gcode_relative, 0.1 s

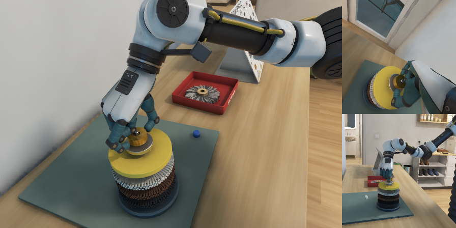R 521 -401 952, 0 -1 -100, 80 60 -1, 27, tips 16 18 107, 16 76 108, 6 43 74, -10 40 66, -21 39 59. Base. Camera 513 -91 1250, -15 -77 -62, -97 24 -6

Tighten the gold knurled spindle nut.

G91 G1 X0.0 Y0.0 Z-0.6 A0.0 B0.0 C10.0 S26.9
